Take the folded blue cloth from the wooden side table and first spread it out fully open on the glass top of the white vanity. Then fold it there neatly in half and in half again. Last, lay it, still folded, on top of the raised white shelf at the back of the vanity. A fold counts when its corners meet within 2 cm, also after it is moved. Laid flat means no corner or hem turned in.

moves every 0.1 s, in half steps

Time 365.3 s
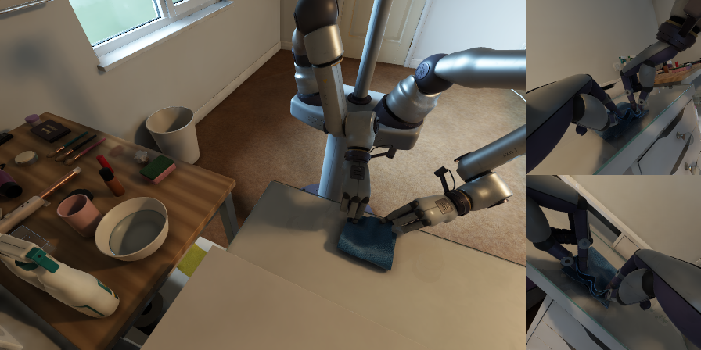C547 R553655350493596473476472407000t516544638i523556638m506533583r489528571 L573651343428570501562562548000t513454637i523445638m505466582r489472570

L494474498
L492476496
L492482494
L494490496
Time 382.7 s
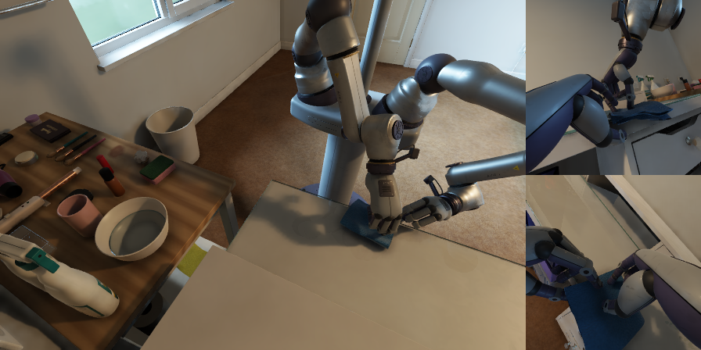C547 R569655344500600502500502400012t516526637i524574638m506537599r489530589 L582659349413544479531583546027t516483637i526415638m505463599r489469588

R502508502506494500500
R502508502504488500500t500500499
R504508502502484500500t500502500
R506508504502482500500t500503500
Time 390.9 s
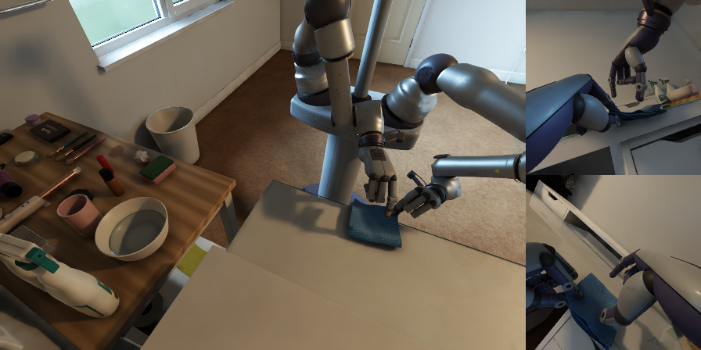C547 R568645354495588453495453412042t516507636i526595638m505537599r489530589 L582657353416535458518590540000t517458638i523443639m505467582r489472570

R498512544484508505500
R494520540484508505500
R492530534484510505500
R489538523484510505500
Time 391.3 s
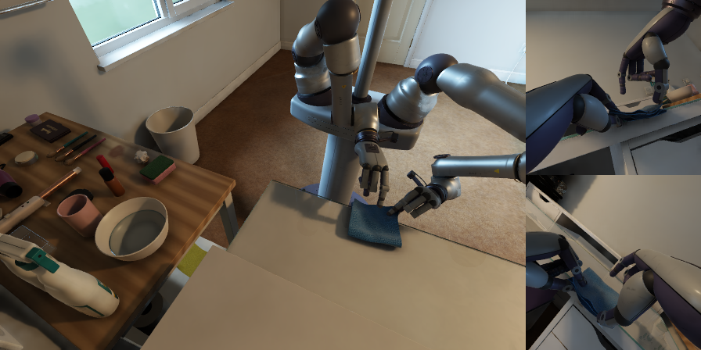C547 R567649362489582443491442419045t516505636i527597638m506537599r489530589 L582657353416535458518590540000t517458638i523443639m505467582r489472570

R485540513484508505500
R486538505484508503500
R486528495488506503500
R485516483
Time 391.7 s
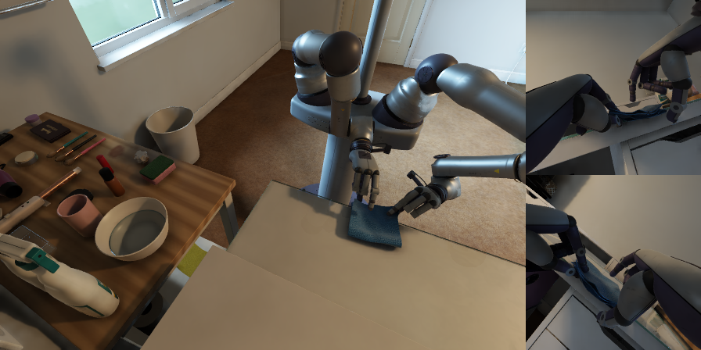C547 R563656363483574435488433426045t516505636i527597638m506537599r489530589 L582657353416535458518590540000t517458638i523443639m506467582r489472570

R483508473500502500500
R485504471
R485500473
R487498473
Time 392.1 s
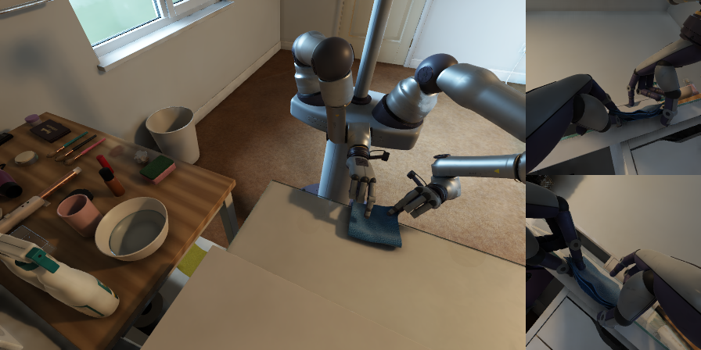C547 R560657357483574435488433426045t516505636i527597638m506537599r489530589 L582657353416535458518590540000t517458638i523443639m506467582r489472570

R491498480
R496500492
hold
R500500500
Rt500501501
R500498500t500508500i500495500
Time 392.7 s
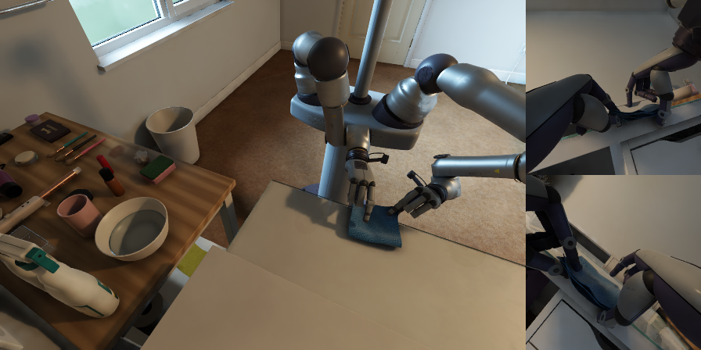C547 R559657355483574436488433426045t516505637i527597638m505537599r489530589 L582657353416535458518590540000t517458638i523443639m505467582r489472570

R502496504t500502500
R502494506t500499500i500495500
R502492504t500498500i500495500
R502492504i499495500
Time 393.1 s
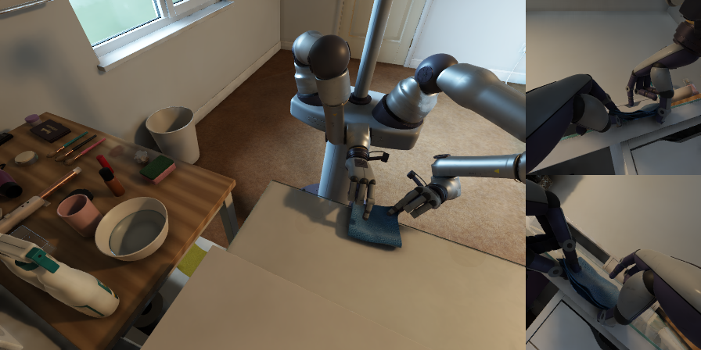C547 R559656356483574435488433426041t517506637i526590638m506537599r489530589 L582657353416535458518590540000t517458638i523443639m505467582r489472570

R502492506i500495500
R500492506i500495500
R500492504i500495500
R500492504i500495500
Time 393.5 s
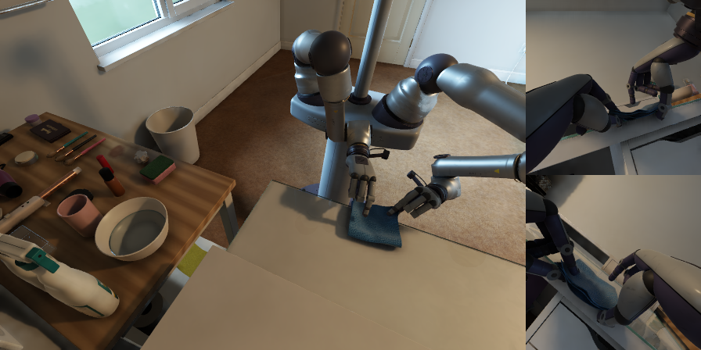C547 R559654357483574435488433426038t517506637i525584638m506537599r489530589 L582657353416535458518590540000t516458638i523443639m506467582r489472570

R500494504i500495500 L500498500
R500494504i500495500 L500496498
R500494504i500495500
Ri500495500 L498496500
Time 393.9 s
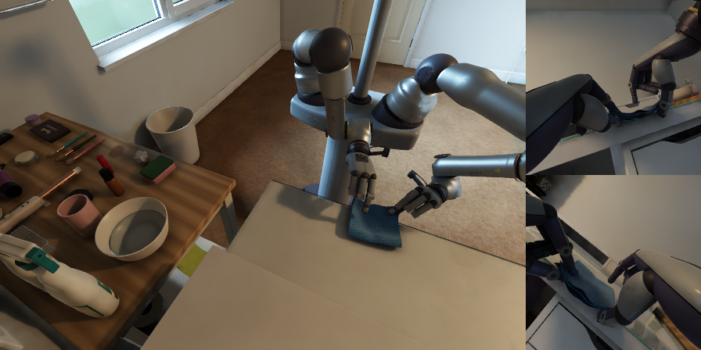C547 R559652358483574435488433426035t517506637i525577638m506537599r489530589 L582657353416535458518590540000t516458638i523443639m505467582r489472570

R500498502i500495500 L498496500
R500498502i500495500 L500496500
R500498502i500495500 L500496500
Ri500495500 L500496500
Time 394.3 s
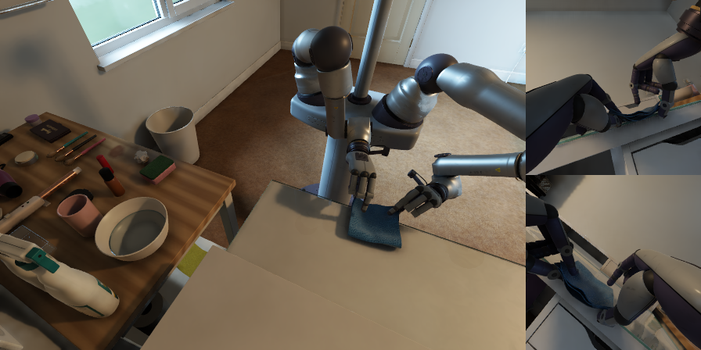C547 R559652358483574435488433426031t517506637i524571638m505537599r489530589 L582656353416535458518590540000t515458638i523444639m505467582r489472570

R500500502i500495500 L500496498
Ri500495500 L500496498
R500502504i500495500
R500504504i500495500 L500498500
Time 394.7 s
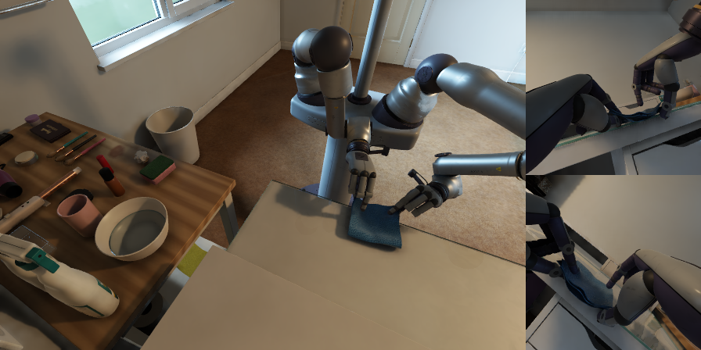C547 R559652359483574435488433426028t517506637i524564638m505537599r489530589 L582655352416535458518590540000t515458638i523444638m506467582r489472570

R500504504i500495500 L500498500
R500504504i500495500
R502504506i500495500
R502504504i500495499
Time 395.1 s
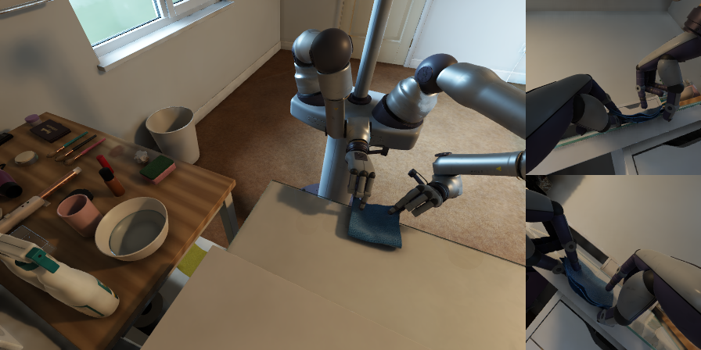C547 R559653360483574436488433426025t517506637i523558638m506537599r489530589 L582655352416535458518590540000t515458638i523444638m506467582r489472570

R500504504i500495499
R500504504i500496499
hold
R500502502t500507500i500499500
